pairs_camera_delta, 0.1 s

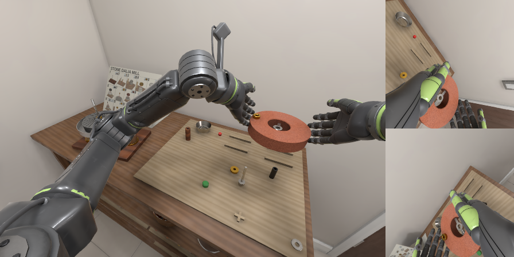R 244 -50 363, -65 -30 70, 65 25 72, 30, tips 56 104 74, 27 144 96, 4 154 102, -18 145 97, -40 123 85. L 202 -63 381, 98 20 -1, 0 -6 -100, 30, tips 55 -104 74, 27 -144 97, 5 -153 102, -17 -145 98, -40 -123 85. Base. Head 28 36. Camera 529, 0 -81 -58

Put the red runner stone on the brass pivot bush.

R: position x=-10 y=-5 z=-2 rotation rx=+2.0 ry=-2.9 rz=+1.1 grip=-1 thumb thumb_x=+0 thumb_y=+0 thumb_z=+1 index index_x=+0 index_y=+0 index_z=+0 middle middle_x=+0 middle_y=+0 middle_z=-1 ring ring_x=-1 ring_y=-17 ring_z=+16 little little_x=+3 little_y=-8 little_z=+8 | L: position x=+11 y=+2 z=-11 rotation rx=-1.0 ry=+3.3 rz=-1.2 grip=-1 thumb thumb_x=+0 thumb_y=+0 thumb_z=+0 index index_x=+0 index_y=+0 index_z=+0 middle middle_x=+0 middle_y=+0 middle_z=+0 ring ring_x=+0 ring_y=+13 ring_z=+12 little little_x=+4 little_y=+12 little_z=+11 | base forward=+1 left=+14 turn_left=+1.2
